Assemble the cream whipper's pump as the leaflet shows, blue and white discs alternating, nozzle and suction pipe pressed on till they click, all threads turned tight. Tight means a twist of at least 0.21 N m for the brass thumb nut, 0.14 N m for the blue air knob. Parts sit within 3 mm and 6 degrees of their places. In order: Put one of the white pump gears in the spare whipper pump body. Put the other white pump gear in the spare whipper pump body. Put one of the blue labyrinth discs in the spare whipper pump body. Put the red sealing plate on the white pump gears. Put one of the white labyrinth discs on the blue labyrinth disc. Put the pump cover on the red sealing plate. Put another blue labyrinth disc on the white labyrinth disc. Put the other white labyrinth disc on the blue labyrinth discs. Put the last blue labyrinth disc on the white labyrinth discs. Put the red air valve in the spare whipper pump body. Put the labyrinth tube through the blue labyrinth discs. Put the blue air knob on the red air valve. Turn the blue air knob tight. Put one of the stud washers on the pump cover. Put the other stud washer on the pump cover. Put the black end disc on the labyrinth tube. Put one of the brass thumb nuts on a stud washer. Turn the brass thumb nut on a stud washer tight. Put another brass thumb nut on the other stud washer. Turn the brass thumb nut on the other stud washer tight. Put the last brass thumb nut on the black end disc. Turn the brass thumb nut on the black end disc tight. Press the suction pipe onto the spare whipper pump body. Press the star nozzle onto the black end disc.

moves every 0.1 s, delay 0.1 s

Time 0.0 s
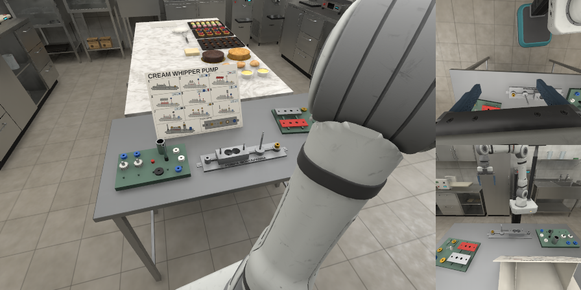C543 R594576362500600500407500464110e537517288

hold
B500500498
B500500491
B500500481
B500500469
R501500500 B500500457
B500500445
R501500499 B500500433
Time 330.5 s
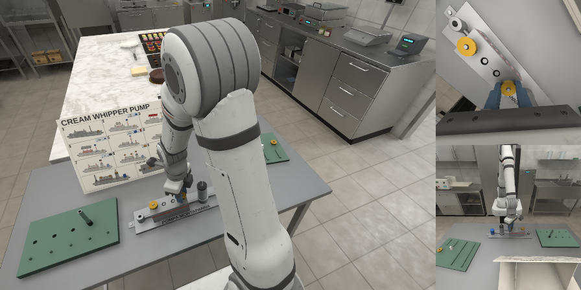C543 R472662355500600500530500595027e502525312

R502500499500510500500
R501500500500499500500
hold
hold
hold
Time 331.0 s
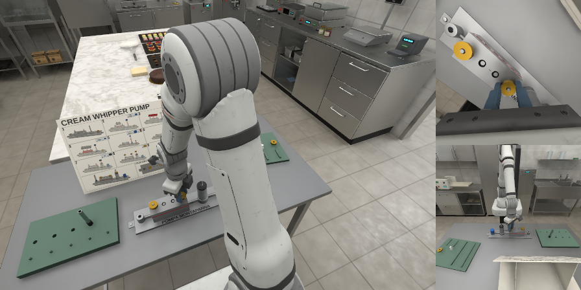C543 R472662355500600500534500594027e502525312

hold
R500500500500502500500
R500500500500505500500
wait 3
R500500500500501500512
hold
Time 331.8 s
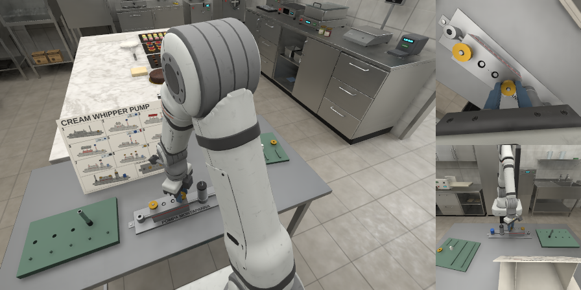C543 R472662355500600500538500593027e502525312

hold
hold
hold
hold
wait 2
R500491500
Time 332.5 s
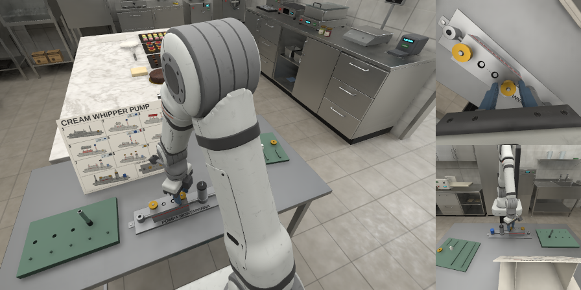C543 R472662355500600500538500592039e502525312

R501480500
R504465502
R507457505500500500503
R513460511500496500500
R518471515500491500500
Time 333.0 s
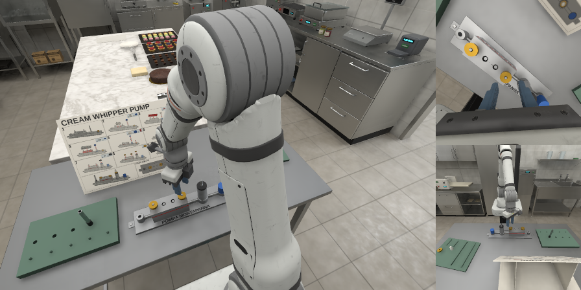C543 R475645358500600501537500593042e510520302

R520483517500486500500
R520492517500483499500
R521497518500482499500
R522501520500481499500
R525504522500481500500
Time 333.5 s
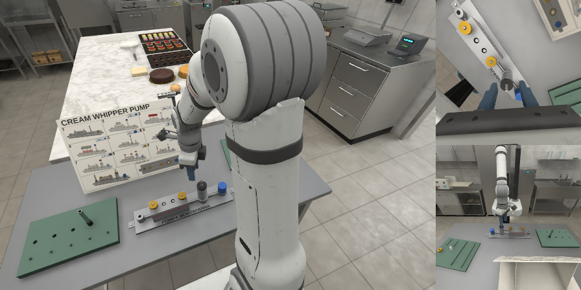C543 R486640367500600500508500600042e514520303

R527506523500481500500
R528506524500481500500
R527507524500481499500
R527507524501481499500
R527507523501481500500
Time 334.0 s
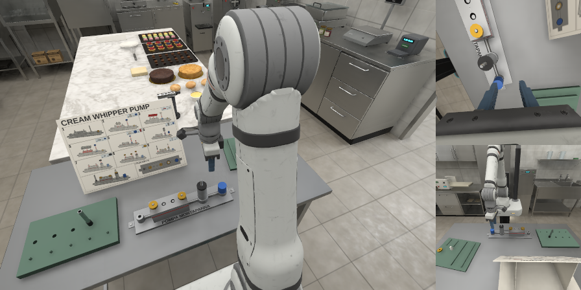C543 R500644379500600500474500596042e517523312

R528507523500481500500
R528507524500481499500
R528507524500481499500
R527507524500481500500
R528507524500481500500
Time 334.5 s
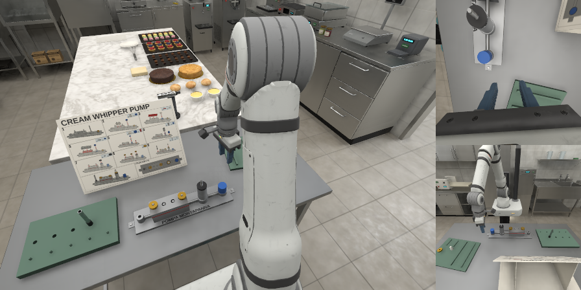C543 R514648392500600500443500582042e522527322

R528507524501481500500
R527507523501481499500
R527507523500481499500
R527507524500481500500
R528507524500482500500
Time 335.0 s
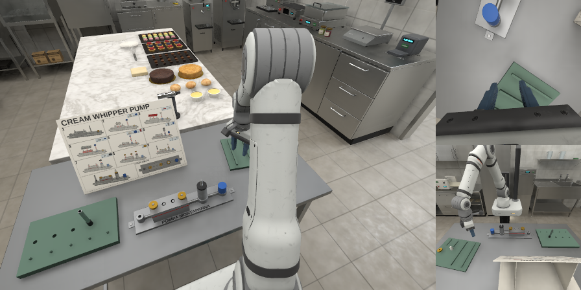C543 R528652404500600500418500558042e528533332

R528507523500482500500
R527507523500481499500
R527507524501481499500
R528507524501481500500
R528506524500481500500
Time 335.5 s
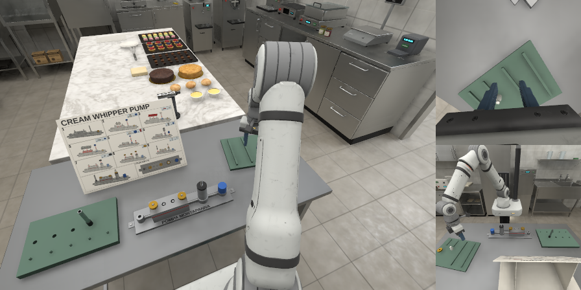C543 R543655416500600500404500527042e535541342

R528507524500481500500
R527507524500481500500
R527507523501481500500
R526506522501481499500
R524506521500482499500
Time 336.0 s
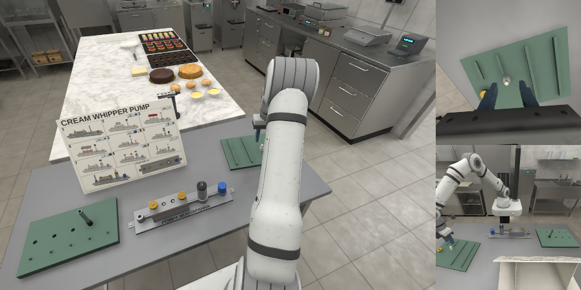C543 R557659429500600500400500493042e542551350

R522506519500482499500
R521507517500482500500
R520507516500484500500
R519508517501487500500
R516511514501493500500
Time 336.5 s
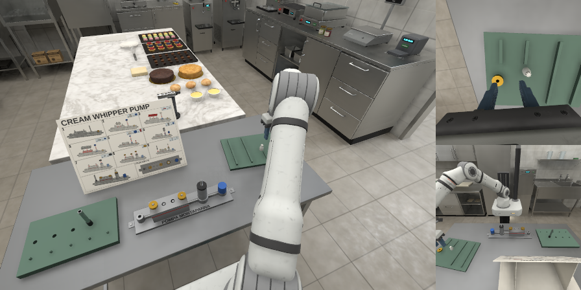C543 R568663438500600500407500464042e548562357

R511512509
R505508505
hold
hold
hold
hold
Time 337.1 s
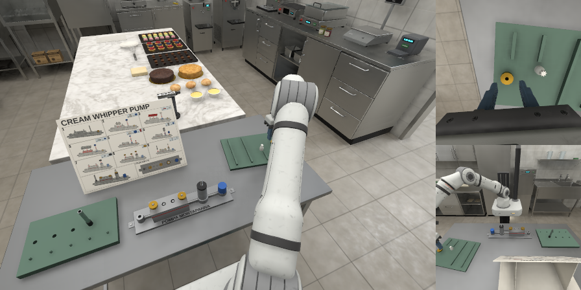C543 R571666441500600500407500462042e550566359

R502506498
R503511497
R503516496
R502516497499501500500
R502514499
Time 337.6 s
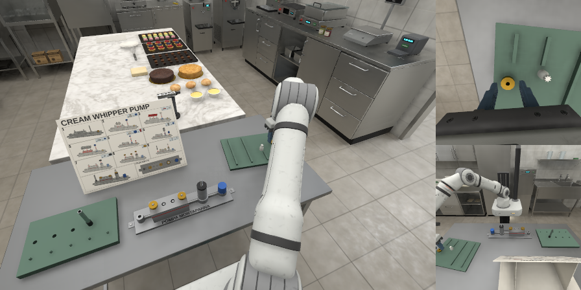C543 R572672439500600500407500463042e550568360

R501510500
R500506500
hold
hold
R500499500500500500480
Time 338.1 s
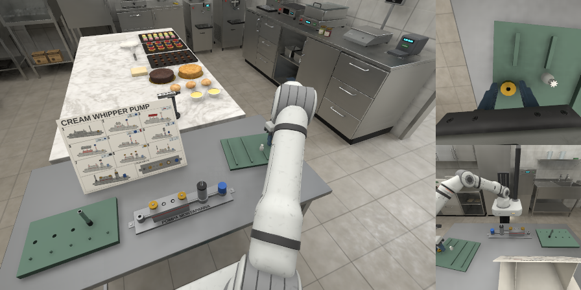C543 R572675440500600499407500463042e551570361

hold
hold
hold
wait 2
R500494499500500500492
R498487498
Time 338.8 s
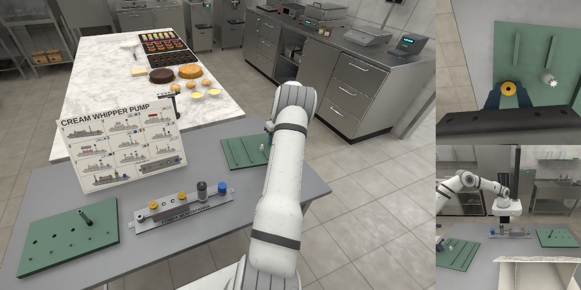C543 R572675440500600499407500463028e551570361

R490477490501499500500
R479472480500498500500
R469473471500496500500
R463479465500495500500
R461484463499494500500
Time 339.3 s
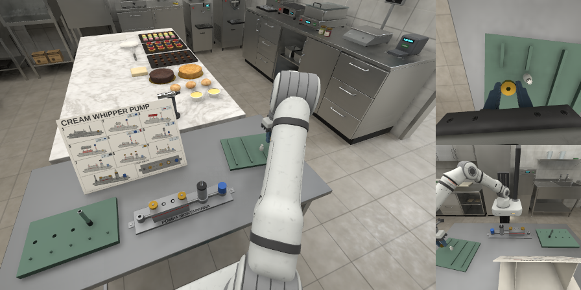C543 R562663431500600500409500459028e544553351

R460486462499494500500
R460487462499495500500
R460487462500495500500
R460487462500495501500
R460487462500495501500
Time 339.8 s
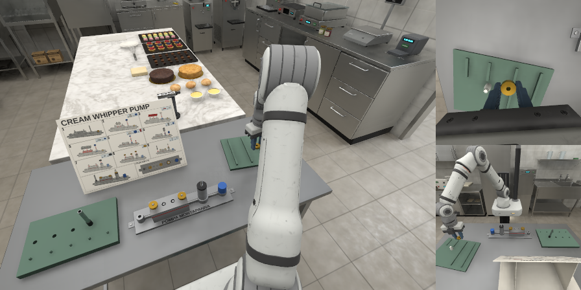C543 R542656411501600500413501451028e533537337

R460487462499495500500
R459487462499494500500
R459487462499494500500
R460486462500495501500
R460486462500495501500
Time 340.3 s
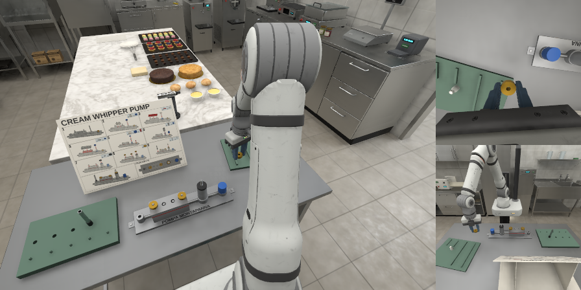C543 R520649391501600500418501442028e523526320

R460487462499495501500
R460488463499495500500
R460488463499494500500
R461489463500494500500
R464491466500494501500
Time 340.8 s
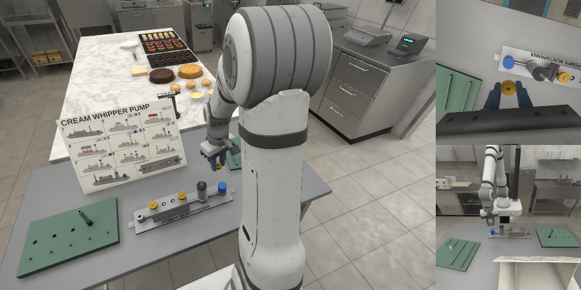C543 R500643371501600500424501435028e518520304

R473496475
R482502485
R491507493
R497508498
R500505500
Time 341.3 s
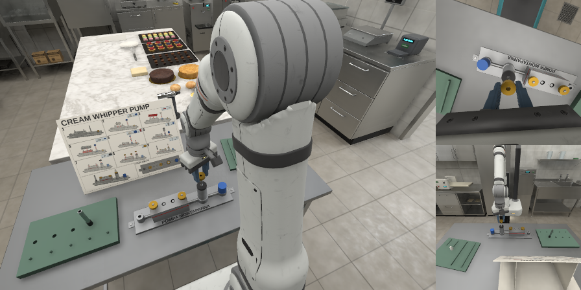C543 R489643362500600500427500432028e516519300

hold
hold
R500500500
R501502501
R501504501
R500505500
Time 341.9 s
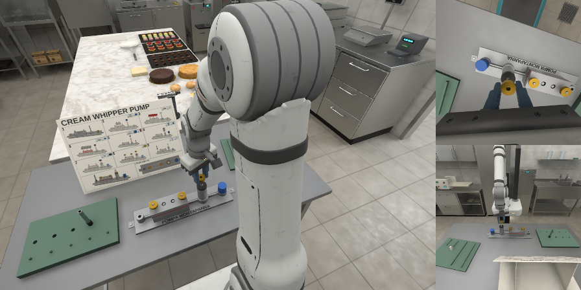C543 R490645362500600500427500432028e515519302

R500505500
R500505500
R500505500
R500504500
R500504500
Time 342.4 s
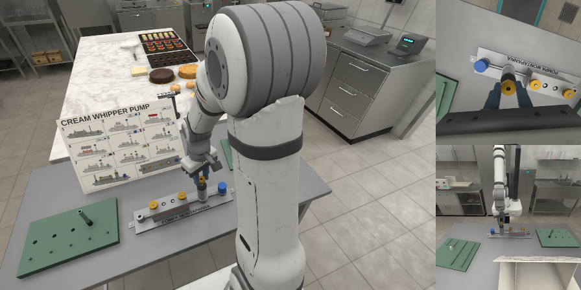C543 R490648362500600500427500432028e515520303

R500505500
R500505500
R500505500
R500505500
R500505500
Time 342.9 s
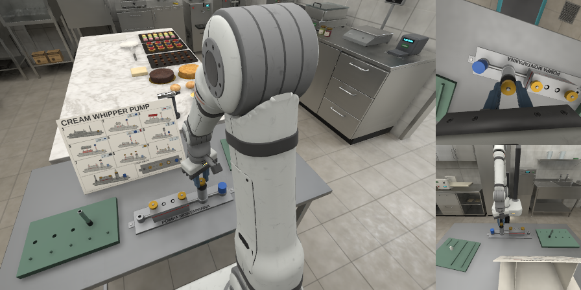C543 R490650362500600500427500432028e514521306

R500504500
hold
R500501500
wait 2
R500501500500513500504
R500501500500528500500
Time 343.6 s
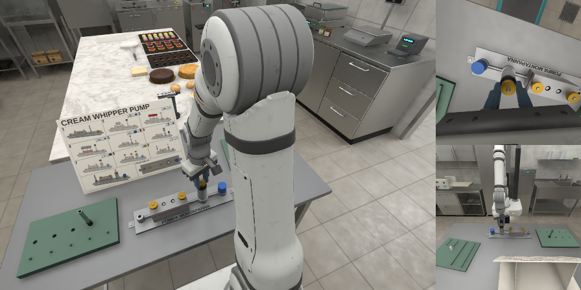C543 R490651362500600500426500433028e513521306

R500501500500541500500
R501501500500550500500
R501501500500554500500
R501501500500556500500
R501501500500556500500
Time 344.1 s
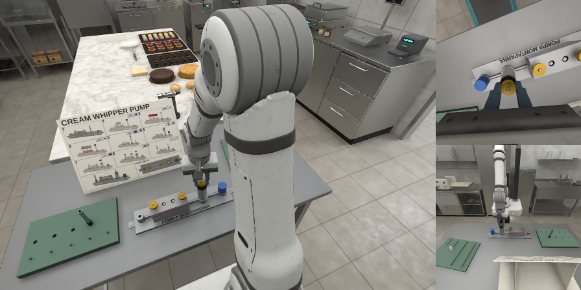C543 R490651362500600500400500507027e513521306

R501501500500556500500
R501501500500555500500
R501501500500555500500
R501501500500556500500
R501501500500556500500
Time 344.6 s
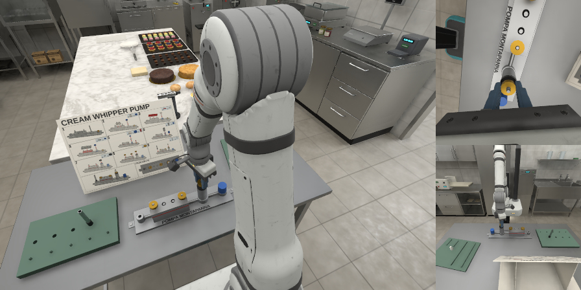C543 R489651362500600500451500587027e513521307

R501501499500556500500
R501501499500556500500
R501501499500556500500
R501501499500554500500
R501501499500544500500
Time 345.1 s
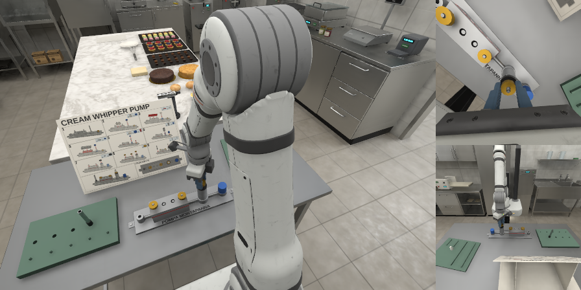C543 R489651362500600500546500589027e513521307

R501501499500533500512
R501501499500520500500
R501501499500508500500
R501500500500490500500
R500500500500474500500
